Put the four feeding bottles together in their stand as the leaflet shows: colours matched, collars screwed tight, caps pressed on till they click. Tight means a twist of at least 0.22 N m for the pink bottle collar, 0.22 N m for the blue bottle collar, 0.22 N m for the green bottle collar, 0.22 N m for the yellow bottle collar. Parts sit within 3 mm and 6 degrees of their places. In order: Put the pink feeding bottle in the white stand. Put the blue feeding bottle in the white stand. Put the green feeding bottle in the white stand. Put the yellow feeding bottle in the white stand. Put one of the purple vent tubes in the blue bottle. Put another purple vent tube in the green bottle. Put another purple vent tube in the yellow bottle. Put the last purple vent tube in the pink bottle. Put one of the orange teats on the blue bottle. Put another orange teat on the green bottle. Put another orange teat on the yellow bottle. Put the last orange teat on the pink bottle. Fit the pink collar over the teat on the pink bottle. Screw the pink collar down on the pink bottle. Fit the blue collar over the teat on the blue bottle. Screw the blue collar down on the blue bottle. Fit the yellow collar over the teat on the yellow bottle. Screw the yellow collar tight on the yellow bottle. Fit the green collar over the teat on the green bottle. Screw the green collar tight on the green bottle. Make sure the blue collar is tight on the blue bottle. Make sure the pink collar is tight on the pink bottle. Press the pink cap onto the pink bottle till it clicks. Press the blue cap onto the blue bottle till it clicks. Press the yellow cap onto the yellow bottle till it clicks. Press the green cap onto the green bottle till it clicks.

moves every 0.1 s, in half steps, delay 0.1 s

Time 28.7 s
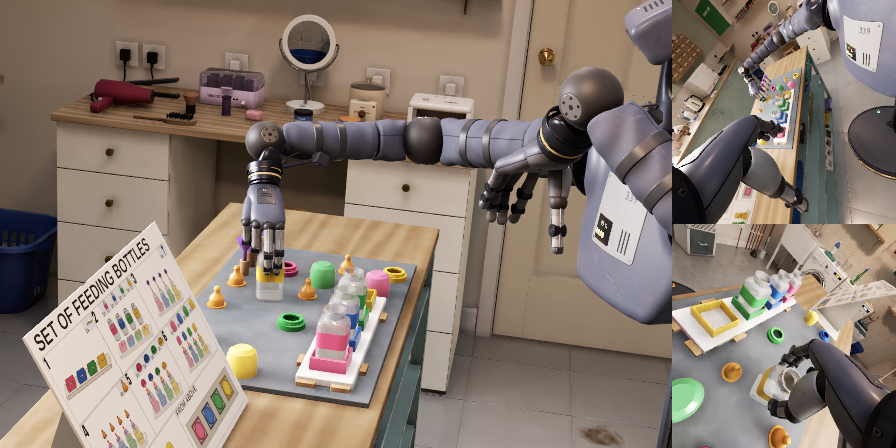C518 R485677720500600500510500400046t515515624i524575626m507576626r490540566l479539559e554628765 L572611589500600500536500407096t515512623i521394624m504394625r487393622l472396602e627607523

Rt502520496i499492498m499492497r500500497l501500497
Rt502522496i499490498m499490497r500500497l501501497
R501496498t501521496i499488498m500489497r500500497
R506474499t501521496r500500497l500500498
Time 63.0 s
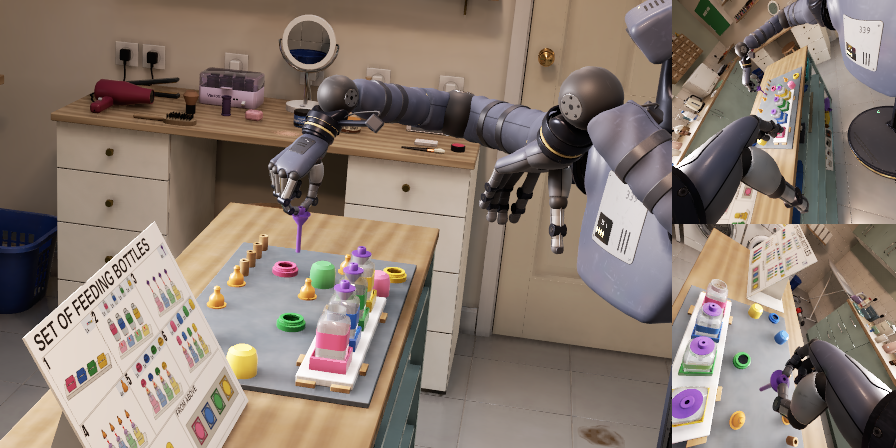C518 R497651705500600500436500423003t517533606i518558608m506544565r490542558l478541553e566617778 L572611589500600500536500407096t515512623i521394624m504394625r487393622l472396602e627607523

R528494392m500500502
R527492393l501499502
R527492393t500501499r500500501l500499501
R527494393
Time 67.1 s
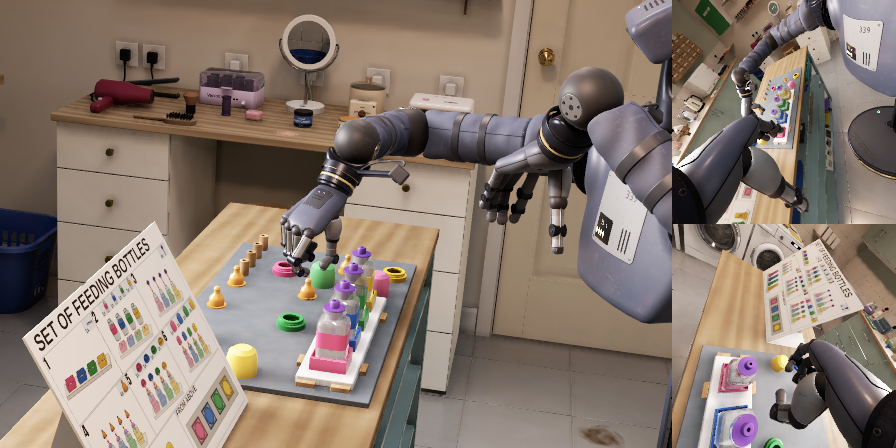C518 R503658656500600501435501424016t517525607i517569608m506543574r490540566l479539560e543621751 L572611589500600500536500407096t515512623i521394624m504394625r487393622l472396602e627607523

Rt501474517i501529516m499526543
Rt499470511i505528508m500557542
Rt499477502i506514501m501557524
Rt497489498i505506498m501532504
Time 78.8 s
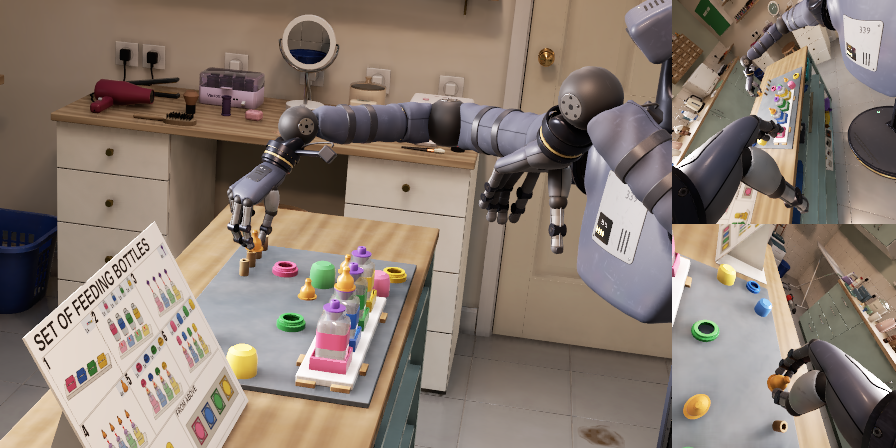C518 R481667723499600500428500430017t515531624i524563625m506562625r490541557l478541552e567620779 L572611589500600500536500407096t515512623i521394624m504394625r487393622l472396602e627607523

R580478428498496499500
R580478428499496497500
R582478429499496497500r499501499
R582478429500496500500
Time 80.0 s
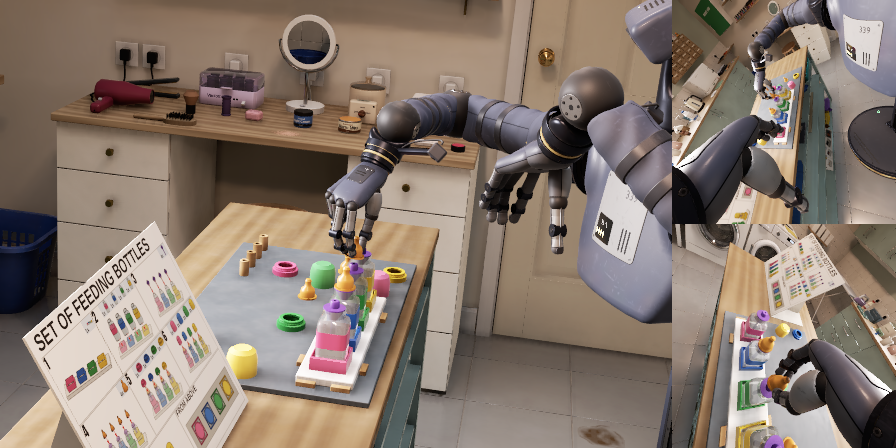C518 R520656688500600500433500426017t515531624i523563625m506562625r490542556l478542551e568617779 L572611589500600500536500407096t515512623i521394624m504394625r487393622l472396602e627607523

hold
hold
R500514500
R500526500
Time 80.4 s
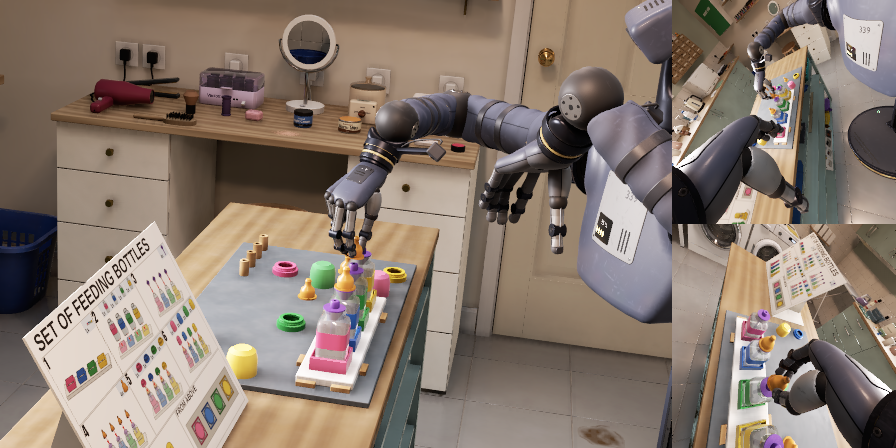C518 R520656688500600500433500425017t515531624i523563625m506562625r490542556l478542551e568617779 L572611589500600500536500407096t515512623i521394624m504394625r487393622l472396602e627607523

R500528500
R500522500t501507498i500496499m500497499r500501500
R502514501t500503500i500499500m500499500r500501500
R500504500499498502500t500499500i500501500m500501500r500499500
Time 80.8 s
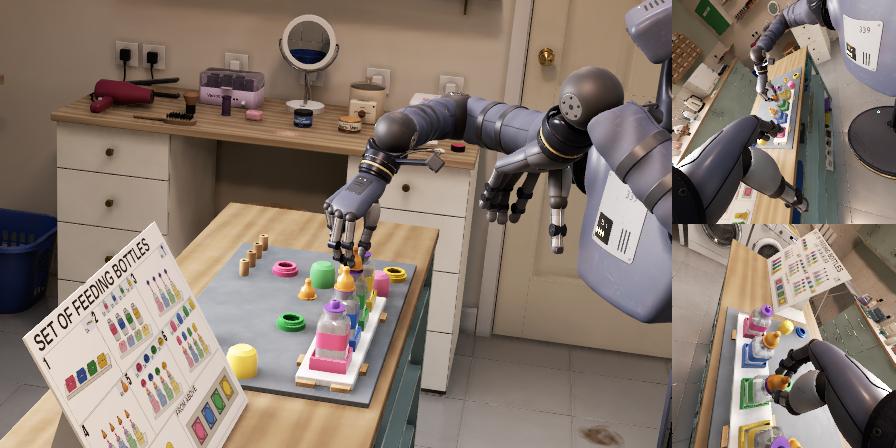C518 R520661688500600500433501425018t515530624i524563625m506563625r490543556l478542551e569618779 L572611589500600500536500407096t515512623i521394624m504394625r487393622l472396602e627607523

Rt500499500i499502500m500502500r500499500
Rt500498499i499503499m500503499
Rt500497500i500504500m500504500
Rt501495500i500505500m500505500r500500503l500499504
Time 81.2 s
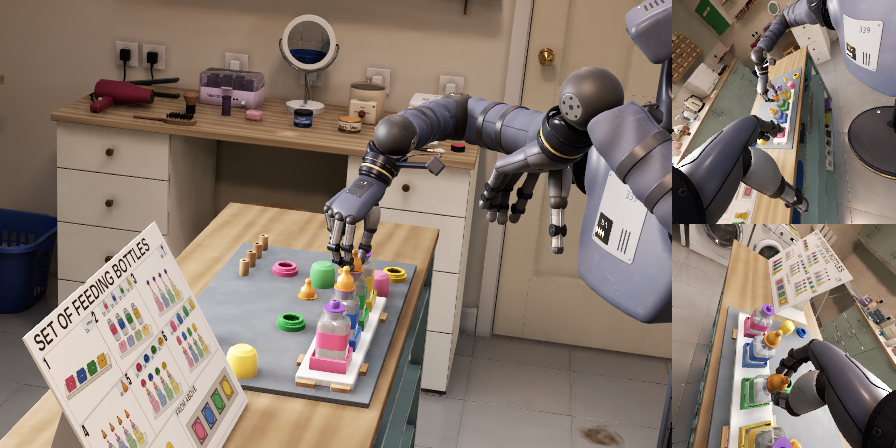C518 R520661688500600500434500425024t514527624i523566625m506566625r490542556l478542551e569618780 L572611589500600500536500407096t515512623i521394624m504394625r487393622l472396602e627607523

Ri500503500r500499504l500499503
R500496500t500497500i500503500m500503500r500499507l501498505
R500476500t500496500i500504500m500504500r500499505l500500503
R502456501r500499505l500501503
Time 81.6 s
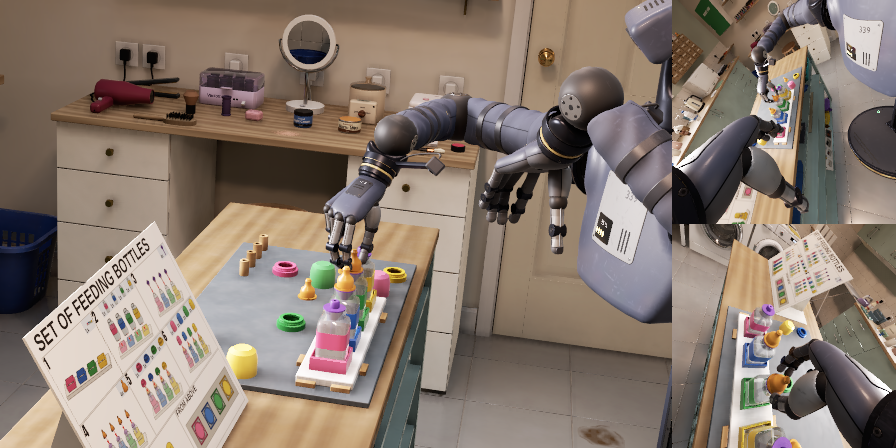C518 R520661688500600500434500425034t515523625i523571625m506571625r490541562l478540555e569618780 L572611589500600500536500407096t515512623i521394624m504394625r487393622l472396602e627607523

R500446512r500500502l500500502
R500450526r500500502
R501478553
R501510579501498498500l501500501
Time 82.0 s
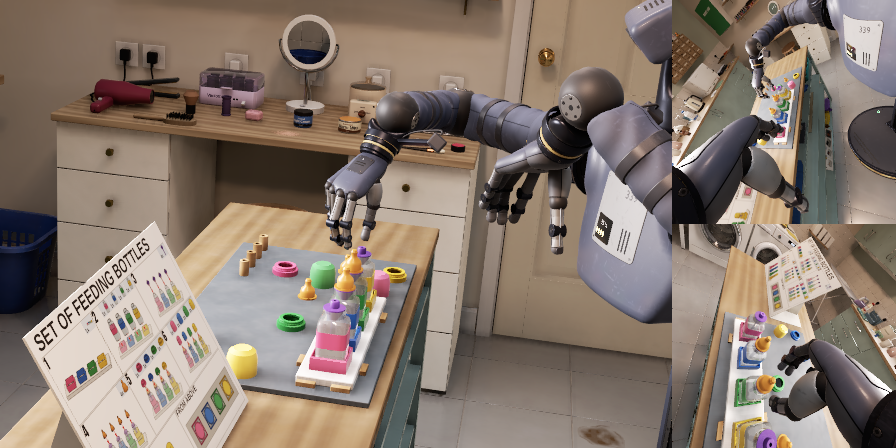C518 R520650692499600500434499425039t515520625i523574625m506574625r490540566l478540558e573615783 L572611589500600500536500407096t515512623i521394624m504394625r487393622l472396602e627607523

R502532592
R501542594498498499500
R501544594l500499501
R502544592500498500500
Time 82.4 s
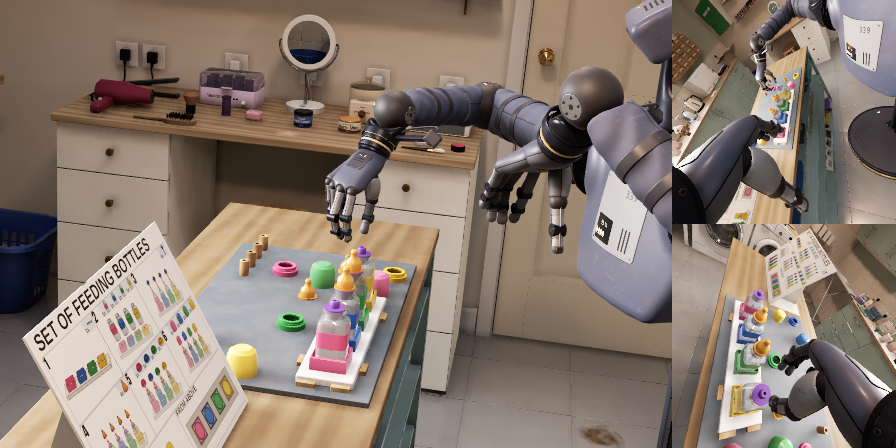C518 R520657712500600499435500424039t515520625i523574625m506574625r490540566l479540559e591612790 L572611589500600500536500407096t515512623i521394624m504394625r487393622l472396602e627607523

R500544591
R499546593500498500500e552490512
R501546594e545494508
R501544594500498500500e533496505
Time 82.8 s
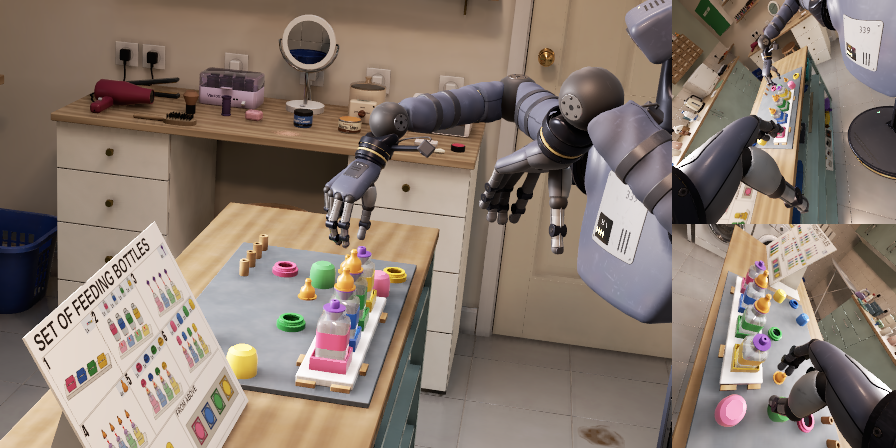C518 R520667733500600499436499423039t515520625i523574625m506574625r490540566l478539559e603610793 L572611589500600500536500407096t515512623i521394624m504394625r487393622l472396602e627607523

R502544592
R500542588502498501500
R501534572
R500524550
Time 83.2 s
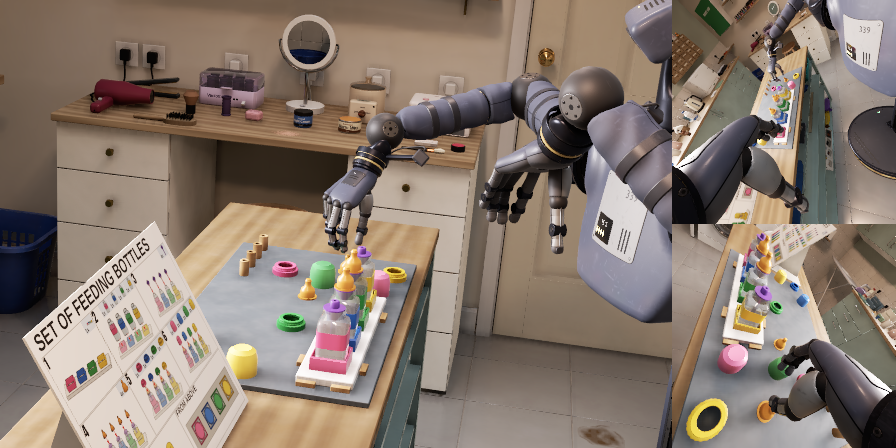C518 R520677753500600499437499422039t515520625i523574625m506574625r490540566l478539559e607609794 L572611589500600500536500407096t515512623i521394624m504394625r487393622l472396602e627607523

R501512524
hold
R500500500500498500500
hold
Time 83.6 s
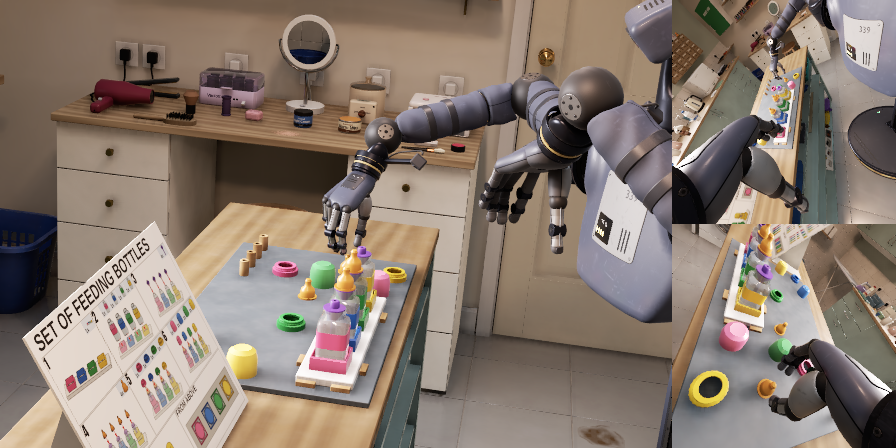C518 R521679757500600500437500422039t515520625i523574625m506574625r490540566l478539559e607609794 L572611589500600500536500407096t515512623i521394624m504394625r487393622l472396602e627607523

hold
R498520499t500505500i500496500m500496500
R499542497501500498500t500506500i500495500
R500550500i500495500m500495500
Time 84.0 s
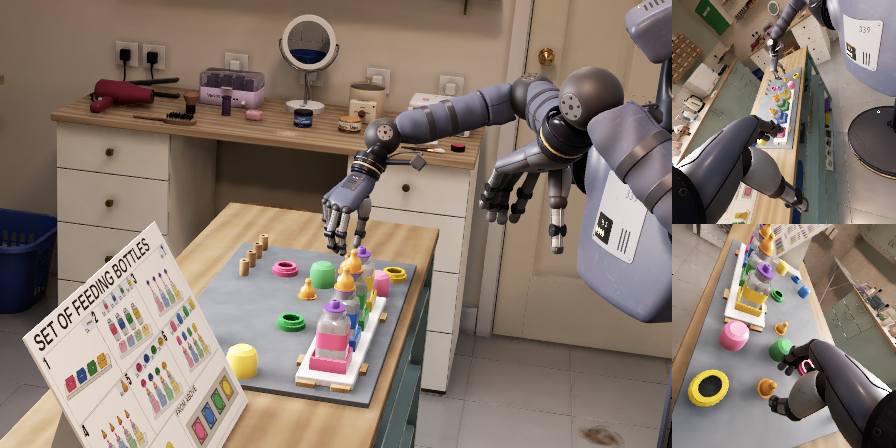C518 R520682757500600500438500422034t515522625i523572625m506571625r490540566l478539559e606609793 L572611589500600500536500407096t515512623i521394624m504394625r487393622l472396602e627607523

R500544500t500505500i500495500m500495500
R500526500t500505500i500495500m500496500
Rt500505500i500495500m500495500
Rt500500499i500497500m500496500
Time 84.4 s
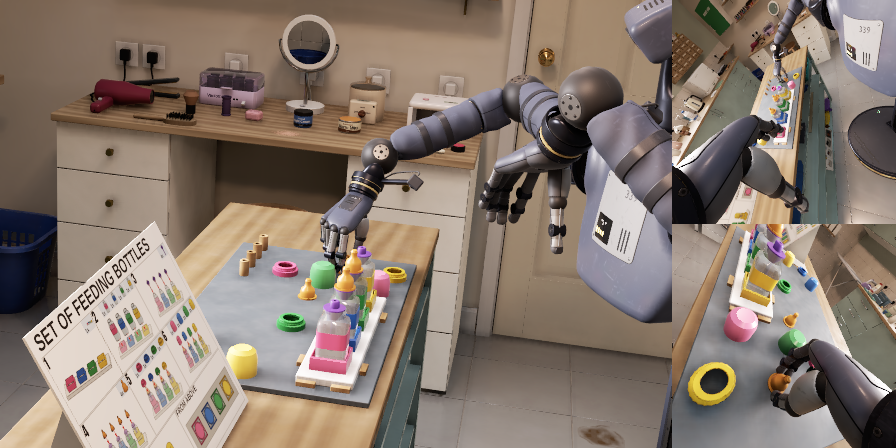C518 R520690757500600500438500422023t515528625i524566626m506566625r490540566l478539559e603610793 L572611589500600500536500407096t515512623i521394624m504394625r487393622l472396602e627607523

Ri500500499m500498500
Rt500506498i500498499r500500499
Rt501512498i500496499m500498499r500500497l501501498
R500496500t501512498i499495499
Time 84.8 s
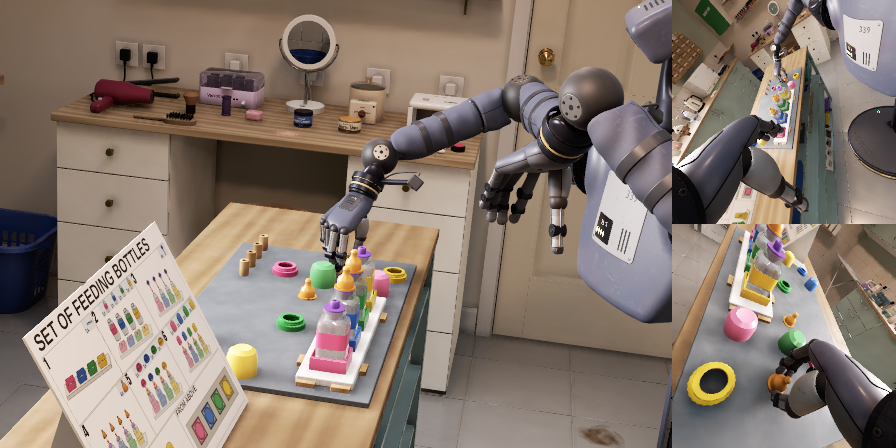C518 R520690757500600500438500422022t515528624i524565625m507564625r490540566l478539559e604610793 L572611589500600500536500407096t515512623i521394624m504394625r487393622l472396602e627607523

R501478496t501508498r500500497l501500497
R502458487m500496499r500500497l500500498
R504444462r500500497l500500498
R506436437t500507499r500500497l500500498
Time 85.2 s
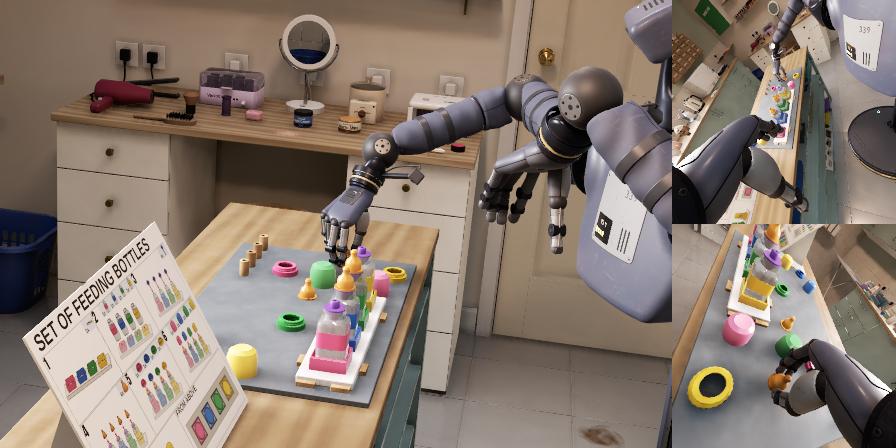C518 R521683755500600500438500422020t516530624i523565625m507564625r490540562l479540556e606609793 L572611589500600500536500407096t515512623i521394624m504394625r487393622l472396602e627607523

R505438422500498500500
R505446415r500501497l501501498
R506448413500498500500
R506448413r500501498l500501498
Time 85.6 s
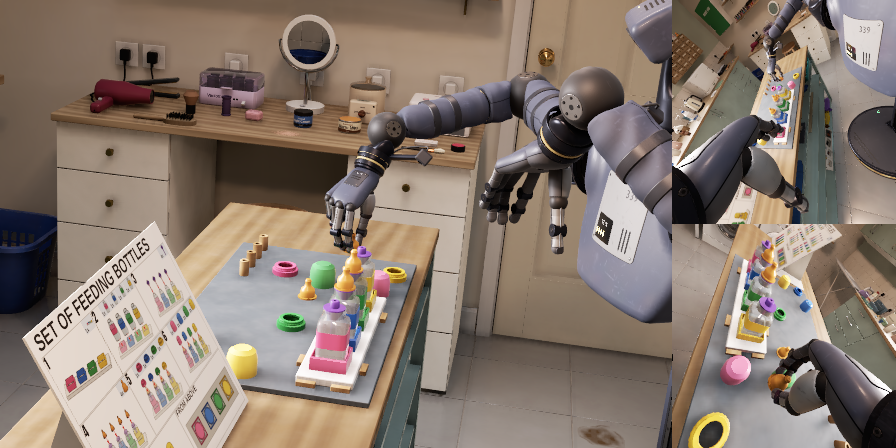C518 R522670738500600500439500421019t515530624i523564625m507564625r490541558l479540553e603609793 L572611589500600500536500407096t515512623i521394624m504394625r487393622l472396602e627607523

R506448413
R506448413498498499500
R506452418m500497498r499501499l500501499
R507460428
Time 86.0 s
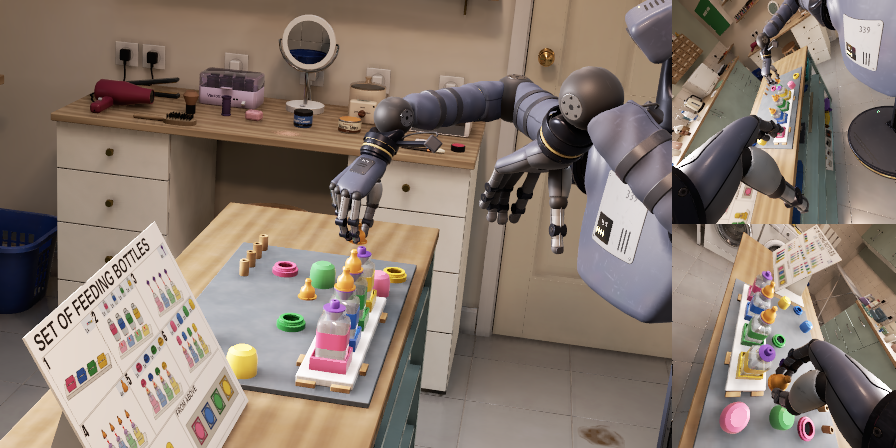C518 R523659719500600500440500420018t515531624i523564625m507564625r490541557l478541552e594611791 L572611589500600500536500407096t515512623i521394624m504394625r487393622l472396602e627607523

R504480450
R503500471499498502500
R502506487
hold
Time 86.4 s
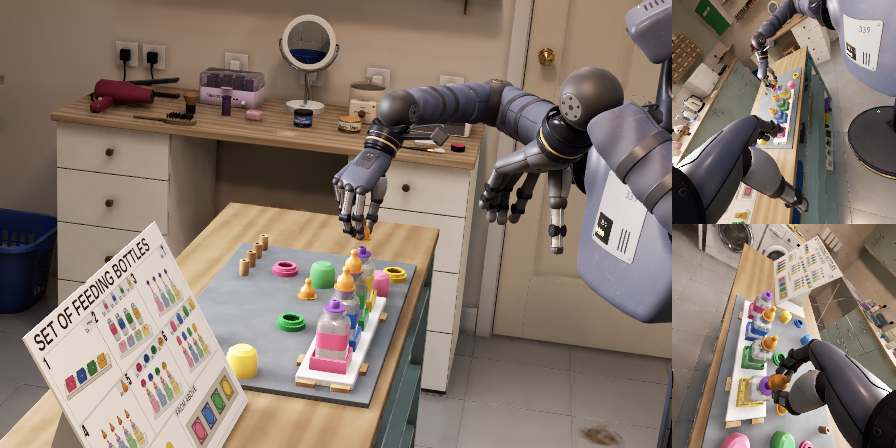C518 R524656709500600500440500420018t515531624i523564625m507563624r490542556l478542551e588613790 L572611589500600500536500407096t515512623i521394624m504394625r487393622l472396602e627607523

hold
hold
R501514498
R503524499
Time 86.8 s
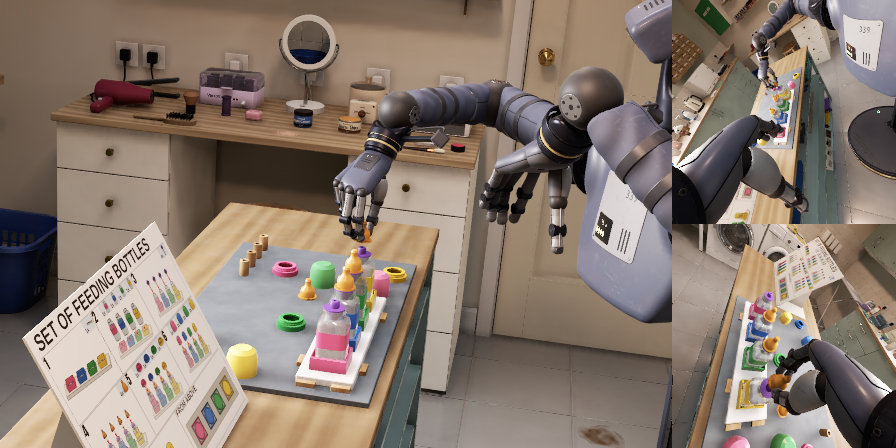C518 R524657709500600500440500420018t515531624i523564625m507563624r490542556l478542551e589613790 L572611589500600500536500407096t515512623i521394624m504394625r487393622l472396602e627607523

R502526501
R499524502t500505499i500497500m500498500r500501500
R500516500501500498500t500501500i500499500m500499500
R502514501502498497500t500499500i500501500m500501500r500499500
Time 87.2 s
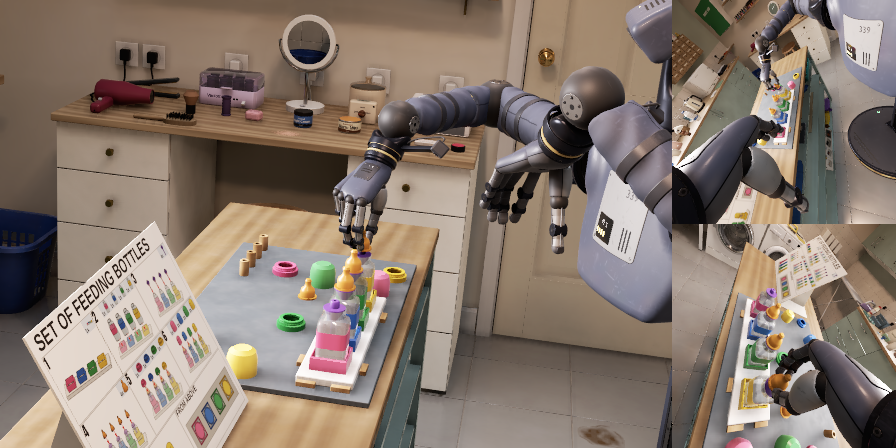C518 R525660708500600500440500420019t515530624i524564626m507564624r490542556l478542551e589613790 L572611589499600500536500407096t515512623i521394624m504394625r487393622l472396602e627607523

R497514501501498498500t500498500i500502500m500502500r500499500
R497502501t500497500i500503500m500504500
Rt500496500i500504500m500505500
Rt500495500m500506501r500499504l501498502
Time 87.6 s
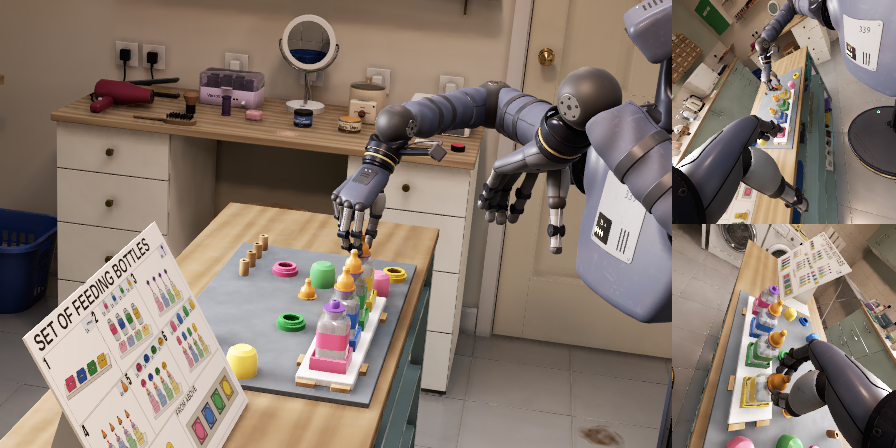C518 R524662709500600500441501419026t515527625i524568625m507568624r490541556l478542551e588613790 L572611589500600500536500407096t515512623i521394624m504394625r487393622l472396602e627607523

Rt500497500i500502500m500502501l500499502
Rr500501505l500498505
R500488500t500496500i500504500m500503500r500500505l500499504
R500468500r500499504l500500502
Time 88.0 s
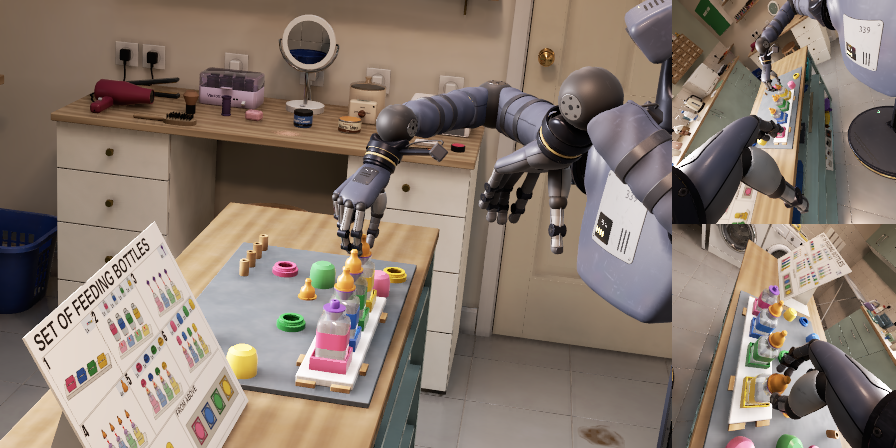C518 R524661709500600500441501419033t515523625i524571625m507571625r490541563l478540556e588613790 L572611589500600500536500407096t515512623i521394624m504394625r487393622l472396602e627607523

R499458502r500499503l501500502
R492464505500504500500r500500502
R480490513500508500500
R461526523500512500500l500500502
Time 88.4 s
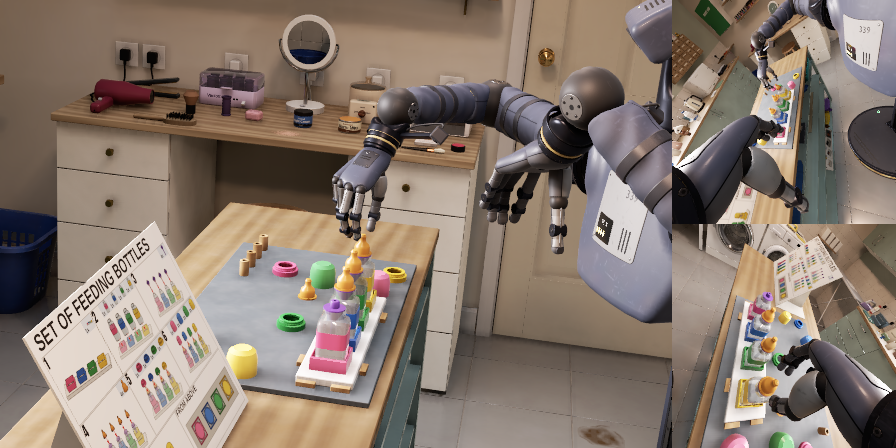C518 R522654710500600500439500421038t515520625i524573625m507573625r490540566l479539558e588613789 L572611589500600500536500407096t515512623i521394624m504394625r487393622l472396602e627607523

R451556530500518500500
R446568534500520500500
R444570538500522500500
R443570537502522501500
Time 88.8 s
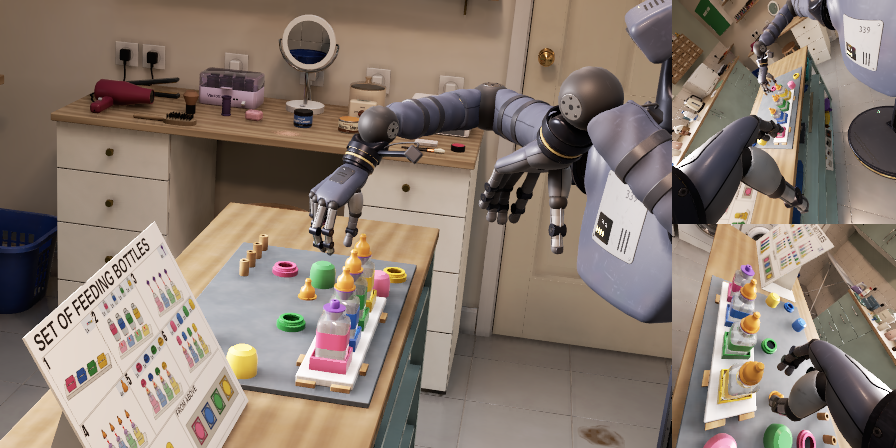C518 R511668717501600500428501431039t515520625i524573625m507573625r490540566l478539560e585615788 L572611589500600500536500407096t515512623i521394624m504394625r487393622l472396602e627607523

R451562530501518503500
R463548524501514503500
R478528515499510502500
R491512506500504500500
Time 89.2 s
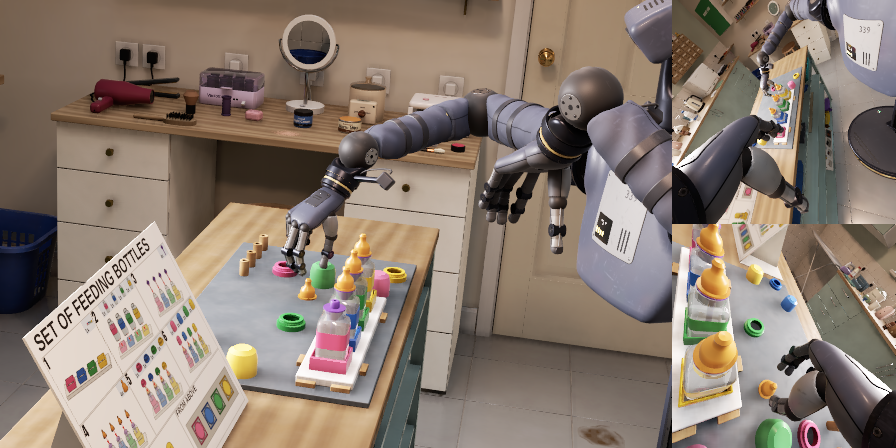C518 R502679722500600500420500439039t515520625i524573625m507573625r490540566l478540560e582617787 L572611589500600500536500407096t515512623i521394624m504394625r487393622l472396602e627607523

hold
hold
hold
R500520500t500506500i500495500m500495500
R500540500
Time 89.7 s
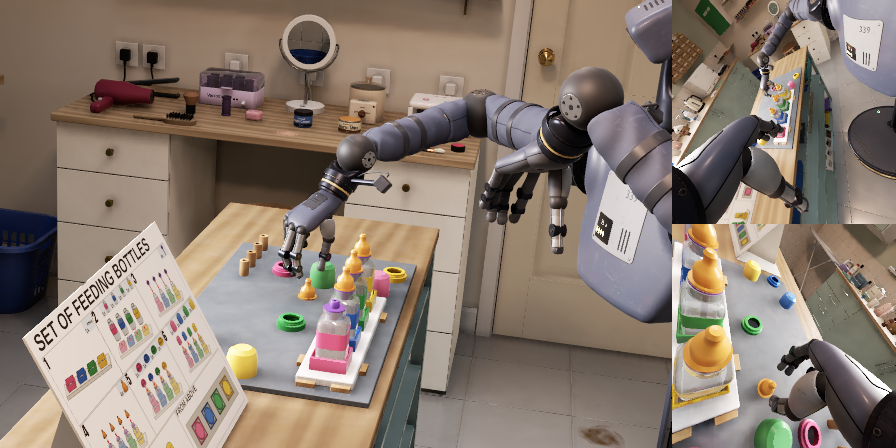C518 R502680723500600500420500440038t515520625i524573625m507573625r490540566l478539560e582618787 L572611589500600500536500407096t515512623i521394624m504394625r487393622l472396602e627607523

R500548500499500502500t500505500i500495500m500495500
R500544500t500505500i500495500m500495500
R500526500t500504500i500495500m500495500
R500508500t500500499i500494500m500495500
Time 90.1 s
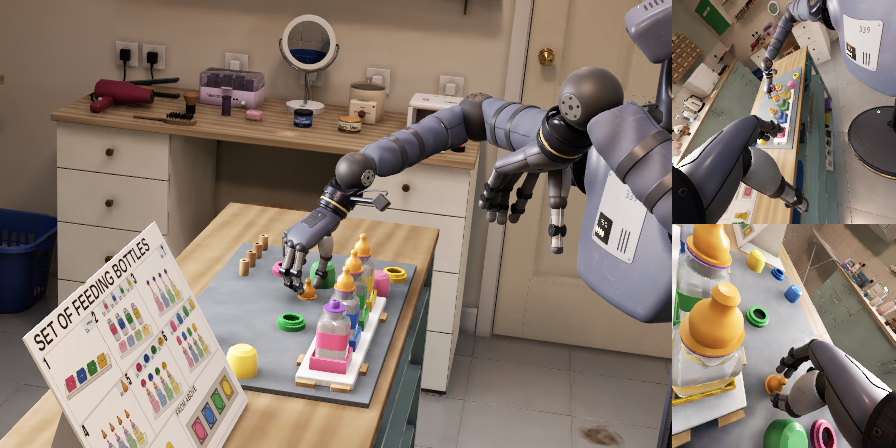C518 R502689723500600500420500439024t515527625i524566626m507566625r490540566l478539560e580620786 L572611589500600500536500407096t515512623i521394624m504394625r487393622l472396602e627607523

Rt500499500i500500499m500495500
Rt500503499i500498499m500499499
Rt501510498i499497499m500499499r500500499l501500499
Rt501513497i499495499m499498498r500500497l501500497
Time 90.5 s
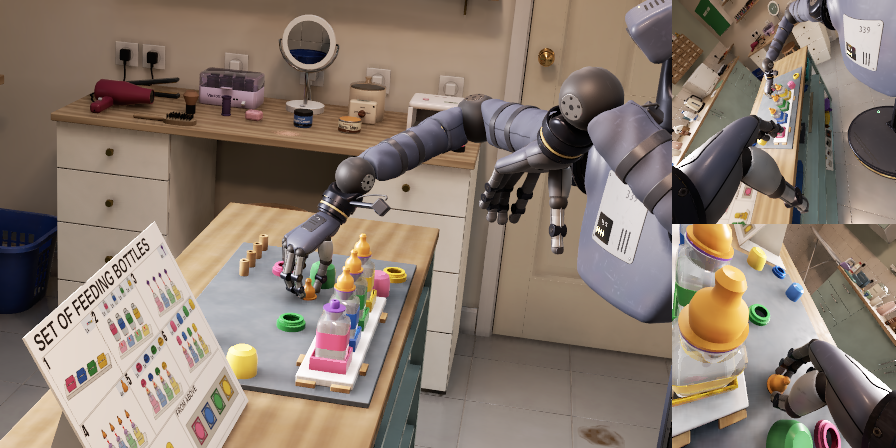C518 R502690723500600500420500440022t515527624i524564625m507563625r490540566l478540560e580620786 L572611589500600500536500407096t515512623i521394624m504394625r487393622l472396602e627607523

R500496500t501509498
R501476498r500500497l501500497
R501450496r500500497
R502428482i499495499l500500498
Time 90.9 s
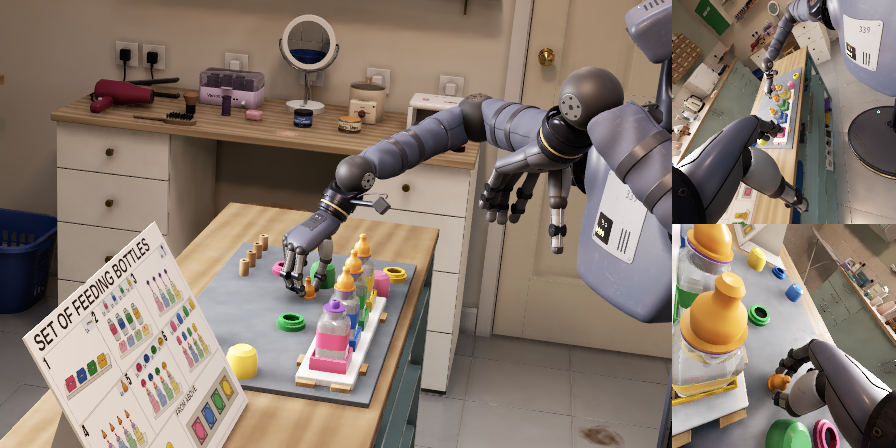C518 R502686722500600500420500440020t515529624i524564625m506563624r490540562l479540556e581619787 L572611589500600500536500407096t515512623i521394624m504394625r487393622l472396602e627607523

R506414461r500500497l500500498
R510422437501498498500t501508499l500500498e472494489
R510438418t501509498i500495498m500497499r500501497l500501498e458500480
R510450408500498500500t501510497i499494498m500496499l500501498e446506469
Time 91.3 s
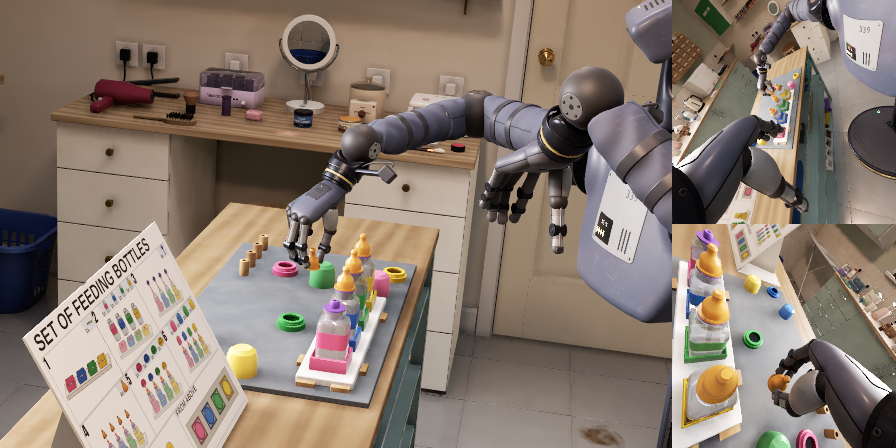C518 R503669712500600500421500439019t515530624i523564625m506563624r490540559l479540553e576618784 L572611589500600500536500407096t515512623i521394624m504394625r487393622l472396602e627607523

R513460403500496500500r500501498e440506463
R514462402i499493498r500501498l500501499e434502455
R514462402500498500500t501509498l500501499
R514462402500498500500
